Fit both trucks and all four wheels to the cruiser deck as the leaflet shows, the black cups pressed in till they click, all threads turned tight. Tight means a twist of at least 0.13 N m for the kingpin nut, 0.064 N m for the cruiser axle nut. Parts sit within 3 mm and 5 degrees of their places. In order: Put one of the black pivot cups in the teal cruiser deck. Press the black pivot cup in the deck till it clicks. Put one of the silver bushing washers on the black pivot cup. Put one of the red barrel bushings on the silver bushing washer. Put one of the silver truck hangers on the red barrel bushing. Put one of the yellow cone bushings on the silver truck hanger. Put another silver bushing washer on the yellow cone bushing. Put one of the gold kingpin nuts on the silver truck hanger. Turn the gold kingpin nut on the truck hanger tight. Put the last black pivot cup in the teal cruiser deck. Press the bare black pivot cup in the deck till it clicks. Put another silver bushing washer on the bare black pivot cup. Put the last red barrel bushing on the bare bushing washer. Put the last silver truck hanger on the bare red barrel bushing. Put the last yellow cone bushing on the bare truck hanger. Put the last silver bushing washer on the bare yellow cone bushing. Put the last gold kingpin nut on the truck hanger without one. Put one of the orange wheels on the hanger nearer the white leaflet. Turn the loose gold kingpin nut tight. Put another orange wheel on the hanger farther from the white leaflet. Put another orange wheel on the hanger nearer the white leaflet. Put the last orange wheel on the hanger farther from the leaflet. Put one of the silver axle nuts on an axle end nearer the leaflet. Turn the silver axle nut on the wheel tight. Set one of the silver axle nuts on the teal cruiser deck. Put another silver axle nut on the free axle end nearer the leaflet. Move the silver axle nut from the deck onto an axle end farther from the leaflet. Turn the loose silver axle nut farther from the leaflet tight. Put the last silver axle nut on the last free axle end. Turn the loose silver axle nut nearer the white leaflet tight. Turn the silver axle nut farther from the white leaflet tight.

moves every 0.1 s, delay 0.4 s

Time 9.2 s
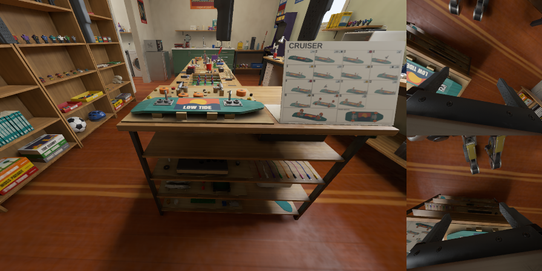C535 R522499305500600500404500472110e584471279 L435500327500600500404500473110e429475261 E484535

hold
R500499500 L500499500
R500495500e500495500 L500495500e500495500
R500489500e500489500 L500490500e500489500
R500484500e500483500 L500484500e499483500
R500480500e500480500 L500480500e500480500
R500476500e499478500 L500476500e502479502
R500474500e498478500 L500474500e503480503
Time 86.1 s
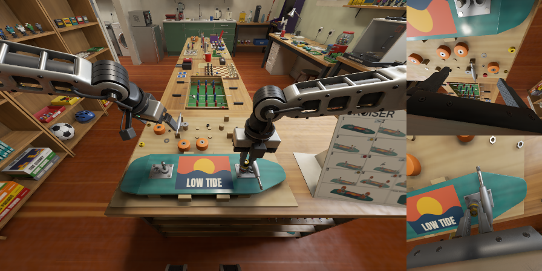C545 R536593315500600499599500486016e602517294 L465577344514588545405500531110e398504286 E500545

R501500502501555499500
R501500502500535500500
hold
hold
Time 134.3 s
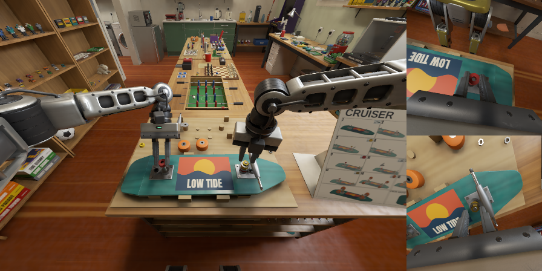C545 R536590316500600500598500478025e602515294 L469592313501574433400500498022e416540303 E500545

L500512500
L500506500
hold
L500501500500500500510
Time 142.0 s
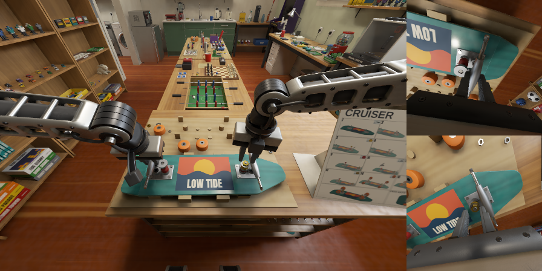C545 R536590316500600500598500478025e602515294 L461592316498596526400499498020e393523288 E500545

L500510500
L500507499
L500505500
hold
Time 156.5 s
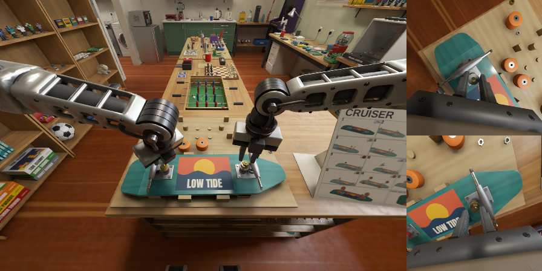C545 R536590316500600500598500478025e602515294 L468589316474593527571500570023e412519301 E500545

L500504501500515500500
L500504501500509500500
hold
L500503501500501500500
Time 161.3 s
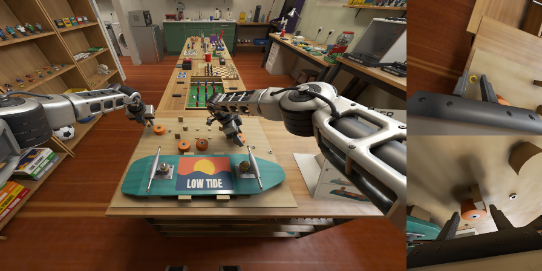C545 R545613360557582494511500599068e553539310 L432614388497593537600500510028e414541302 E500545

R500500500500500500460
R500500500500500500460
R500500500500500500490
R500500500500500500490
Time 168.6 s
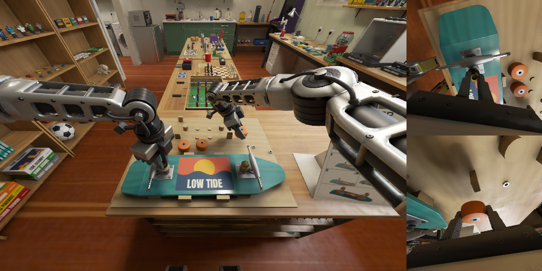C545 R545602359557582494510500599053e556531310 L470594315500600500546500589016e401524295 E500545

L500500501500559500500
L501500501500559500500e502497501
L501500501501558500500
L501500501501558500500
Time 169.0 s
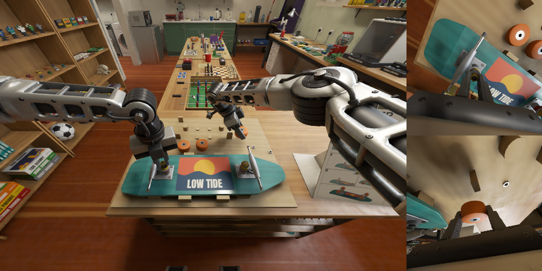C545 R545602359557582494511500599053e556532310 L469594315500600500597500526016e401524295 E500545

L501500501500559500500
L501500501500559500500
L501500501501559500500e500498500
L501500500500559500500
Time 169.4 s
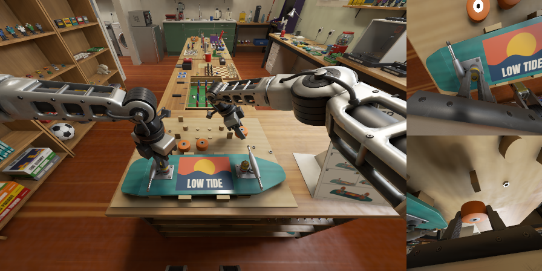C545 R545602359557582494510500599053e556531310 L469594315500600500575500434016e402524295 E500545

L502500500500559500500
L502500500500559500500
L502500500500559500500e501499501
L501500500500559499500
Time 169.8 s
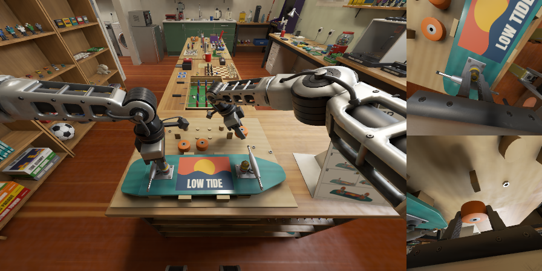C545 R545602359557582494510500599053e556531310 L469594315500600500508500400016e402524295 E500545

L501500499500559499500
L501500499500559500500e500498500
L501500499500559500500
R500499500 L501500499500559500500
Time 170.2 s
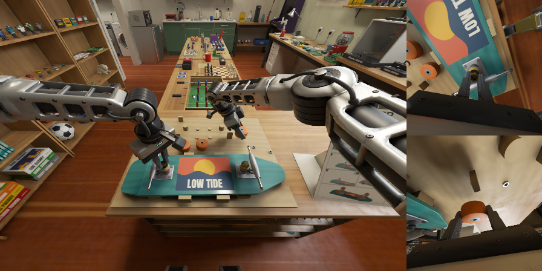C545 R545602359557582494511500599053e556532310 L469594315500600500428500431016e402525295 E500545

L501500499500559500500
L501500499500559500500e500497500
L500500499500555500500
L500500499500535500500
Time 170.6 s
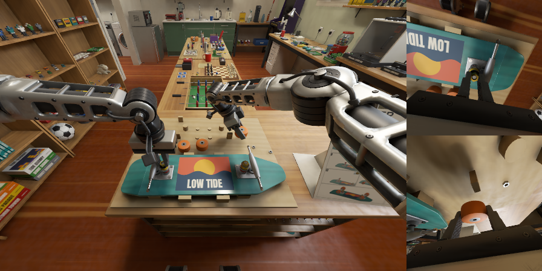C545 R545602359557582494510500599053e556531310 L469594315500600500401500511016e402524295 E500545

L500500499500513500500
hold
hold
L500500500500500500510
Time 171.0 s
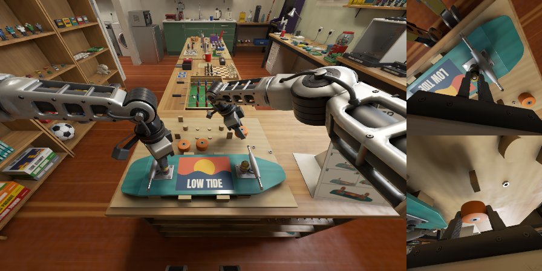C545 R545602359557582494510500599053e556531310 L470594315500600500440500580016e402523295 E500545

L500500500500500500507
L500500500
hold
L500500500500496500500
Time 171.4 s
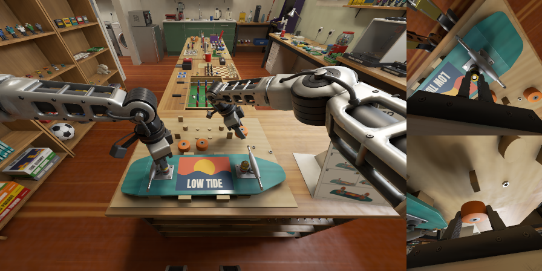C545 R545602359557582494510500599053e556531310 L470594315500600500444500583026e402524295 E500545

L500500500500475500500
L500500500500454500500
L500500500500444500500
L500500500500442500500e500498500
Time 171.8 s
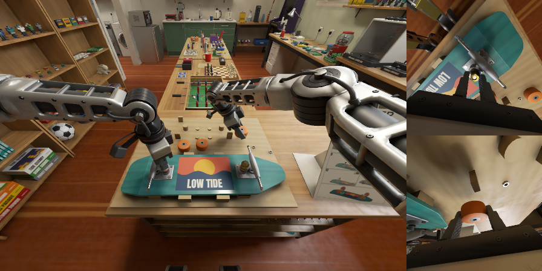C545 R545602359557582494510500599053e556531310 L470594315500600500444500583023e402524295 E500545

L500500500500441500500
L500499500500441500500
L500500500500442500500
L500500500500442500500e500499500
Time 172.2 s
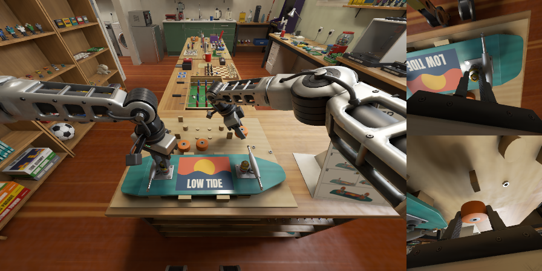C545 R545602359557582494510500599053e556531310 L470594315500600500402500519023e402524295 E500545

L500500500500442500500
L500500500500442500500
L500500500500441500500
L500500501501441500500e500498500
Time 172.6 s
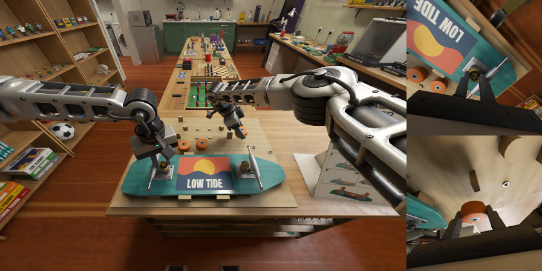C545 R545602359557582494511500599053e556531310 L470594315500600500422500437023e402524295 E500545

L500500500501442500500
L500500500500442500500
L500500500500442500500e500499500
L500500500500442500500
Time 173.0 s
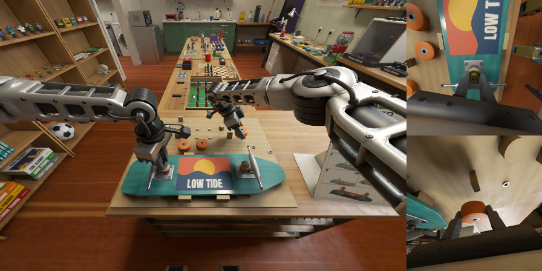C545 R545602359557582494511500599053e556531310 L470594315500600500499500400023e402524295 E500545

L500500500500442500500
L500500500500441500500
L500500500500441500500e500498500
L500500500500442500500
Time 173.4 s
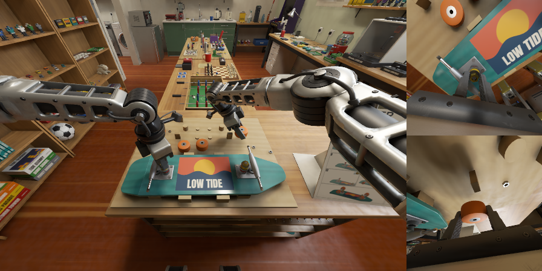C545 R545602359557582494510500599053e556531310 L470594315500600500568500427023e402524295 E500545

L500500500500442500500
L500500500500442500500
L500500500500442500500
L500500500500445500477e500498500
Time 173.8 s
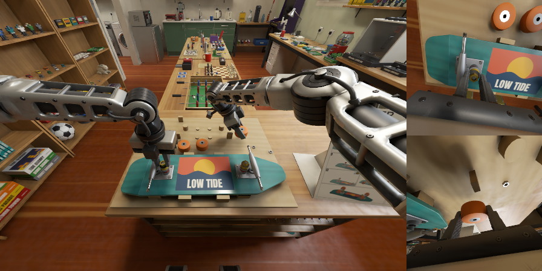C545 R545602359557582494510500599053e556531310 L470594315500600500599500516023e402524295 E500545

L500500499500465500500
hold
hold
L500500500500504500500
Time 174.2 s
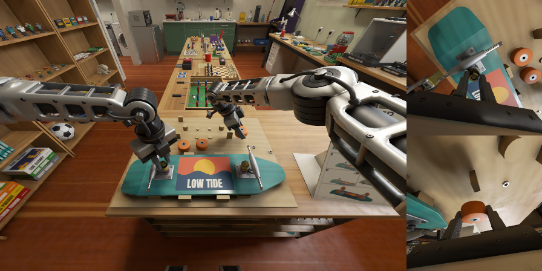C545 R545602359557582494511500599053e556531310 L470594315500600500561500579021e402525295 E500545

L500500500500524500500
L500500500500546500500
L500500500500556500500
L500500500500558500500e500498500
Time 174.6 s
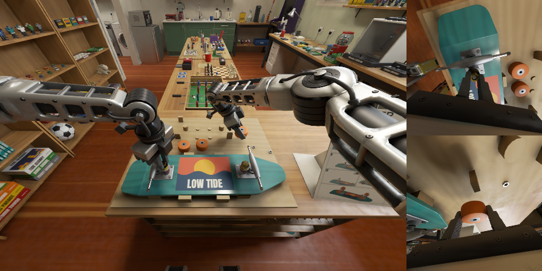C545 R545602359557582494511500599053e556531310 L470594315500600500544500590016e402524295 E500545

L500500500500559500500
L500500500500559500500
L500500500500558500500
L501500500500558500500e502497501
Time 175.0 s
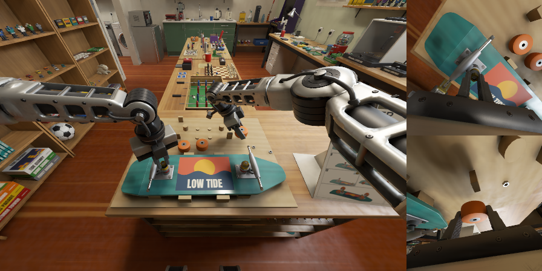C545 R545602359557582494510500599053e556531310 L470594315500600500590500543016e402525295 E500545

L501500500500558500500
L501500500500559500500
L501500500500559500500
L501500500500558500500
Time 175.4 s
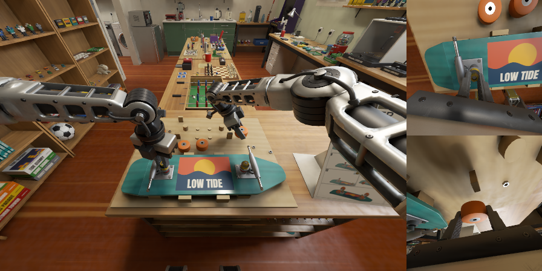C545 R545602359557582494510500599053e556531310 L469594315500600500591500459016e402525295 E500545

L501500500500558500500e500496500
L501500500500559500500
L501500500500559500500
L501500499500558500500
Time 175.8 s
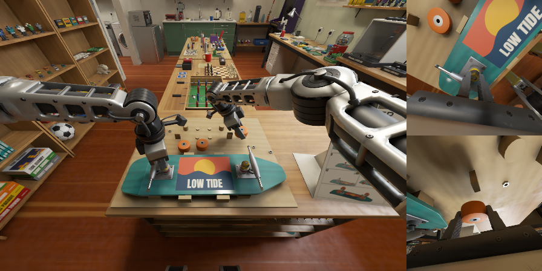C545 R545602359557582494510500599053e556531310 L469594315500600500516500401016e402525295 E500545

L501500499500558500500
L501500499500559500500e500497500
L501500499500559500500
L501500499500558500500
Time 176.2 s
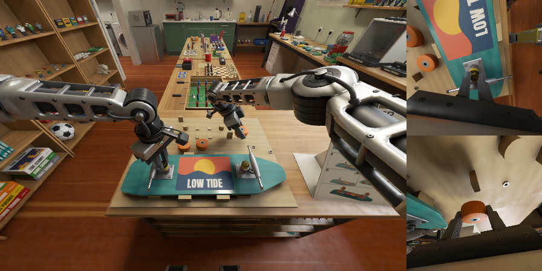C545 R545602359557582494510500599053e556531310 L469594315500600500435500424016e402524295 E500545

L501500499500558500500
L500500499500559500500
L500500499500559500500e501497500
L500500499500554500500
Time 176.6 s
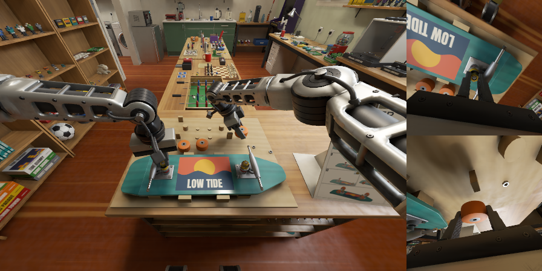C545 R545602359557582494511500599053e556531310 L469594315500600500400500491016e402524295 E500545

L500500499500534500500
hold
L500500499500502500500
hold
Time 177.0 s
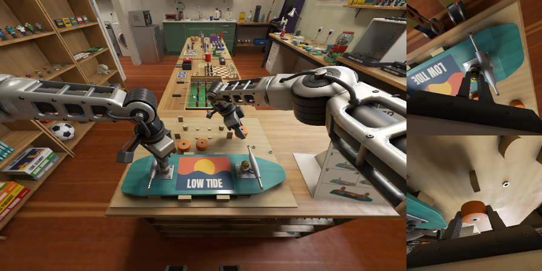C545 R545602359557582494510500599053e556531310 L469594315500600500428500570016e402523295 E500545

L500500499500500500510
L500500499500500500507
hold
hold
hold
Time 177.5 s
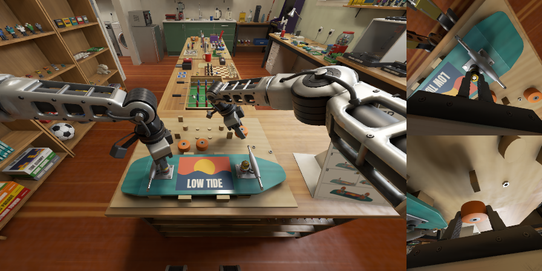C545 R545602359557582494510500599053e556531310 L470594315500600500444500583016e402523295 E500545

hold
L500500500500496500500
L500500501500475500500
L500500500500454500500
L500499500500444500500
L500499500500442500500e500497500
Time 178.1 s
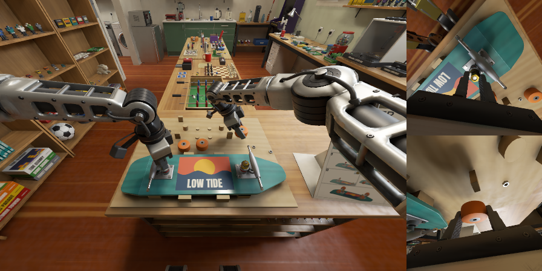C545 R545602360557582494511500599053e556531310 L470594315500600500444500583023e402523295 E500545

L500500500500441500500
L500500500500441500500
L500500500500442500500
L500499500500442500500
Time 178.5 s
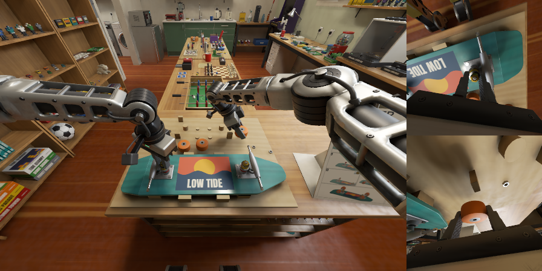C545 R545602359557582494511500599053e556531310 L470594315500600500408500540023e402524295 E500545

L500499500500442500500e500498500
L500500500500442499500
L500500501500442500500
L500500500500441500500
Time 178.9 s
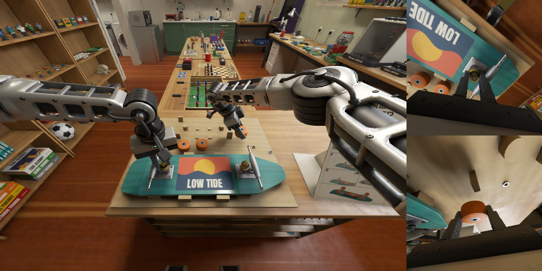C545 R545602359557582494511500599053e556531310 L470594315500600500411500455023e402524295 E500545

L500500500500441500500e500499500
L500500500500442500500
L500500500500442500500
L500500500500442500500e501498500
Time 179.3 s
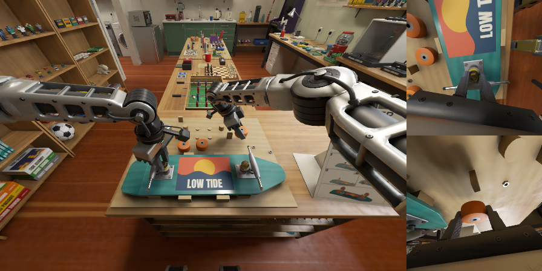C545 R545602360557582494510500599053e556531310 L470594315500600500477500403023e402524295 E500545

L500500500500442500500
L500499500500441500500
L500500499500441500500
L500500500500442500500
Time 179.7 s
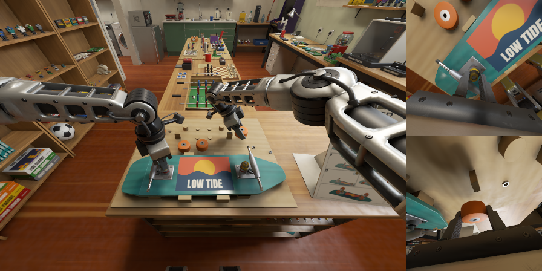C545 R545603360557582494511500599053e556532310 L470595315500600500560500420023e402525295 E500545

L500500500500442500500e500497500
L500500500500442500500
L500500500500442500500
L500500500500445500477
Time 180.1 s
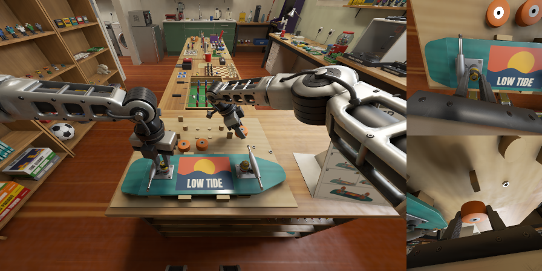C545 R545602359557582494510500599053e556531310 L470594315500600500600500494023e402524295 E500545

L500500500500465500500
hold
hold
L500500500500504500500
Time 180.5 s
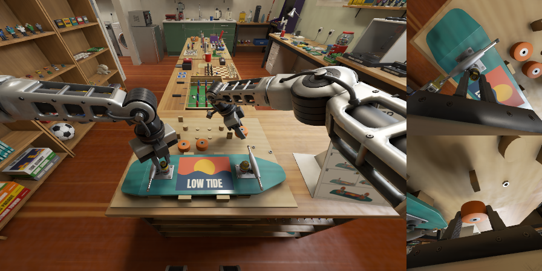C545 R545602360557582494511500599053e556531310 L470594315500600500569500572023e402524295 E500545

L500500500500524500500
L500500500500546500500e500498500
L500500500500556500500
L500500500500558500500
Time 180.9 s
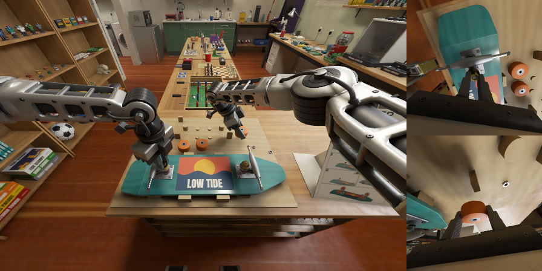C545 R545602359557582494510500599053e556531310 L470594315500600500544500590016e401525295 E500545

L500500500500559500500
L500500500500559500500e500498500
L500500500500558500500
L500500500500558500500
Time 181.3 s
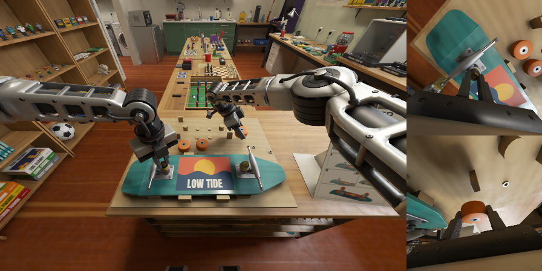C545 R545602360557582494511500599053e556531310 L470594315500600500585500553016e402525295 E500545

L501500500500558500500
L501500500501559500500e500497500
L501500500500559500500
L501500500500558500500
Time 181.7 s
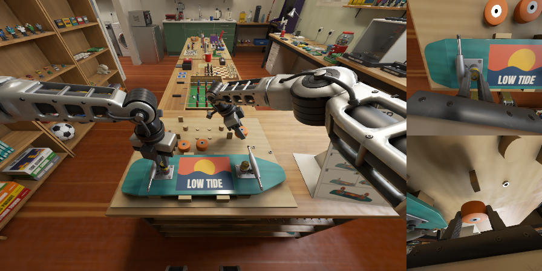C545 R545602359557582494510500599053e556531310 L469594315500600500595500469016e401525295 E500545

L501500500500558500500
L501500500500559500500e499499500
L501500500500559500500
L501500499500558500500
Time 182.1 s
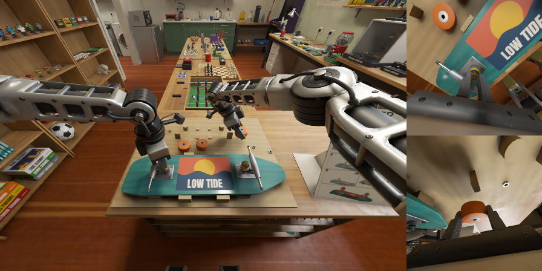C545 R545602359557582494510500599053e556531310 L469594315500600500537500407016e402524295 E500545

L501500499500558500500e500500500
L501500499500559500500
L501500499500559500500
L501500499500558500500e500498500
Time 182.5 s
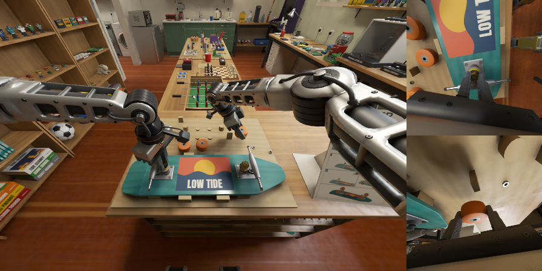C545 R545603360557582494511500599053e556532310 L469595315500600500452500412016e402525295 E500545

L501500499500558500500
L500500499500559500500
L500500499500559500500
L500500499500554500500e501497500
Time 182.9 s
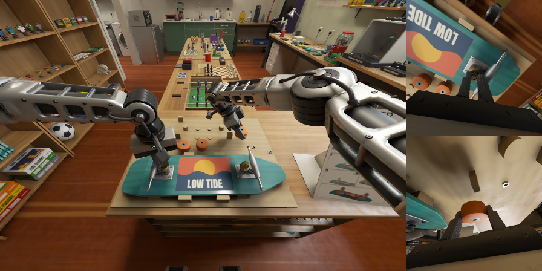C545 R545603359557582494510500599053e556532310 L470595315500600500400500491016e402524295 E500545

L500500499500534500500
hold
L500500499500502500500
hold
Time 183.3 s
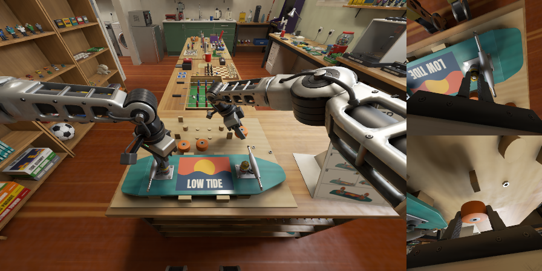C545 R545602359557582494510500599053e556532310 L469595315500600500422500562016e402525295 E500545

hold
L500500499500500500510
L500500499500500500507
L500500500500495500500
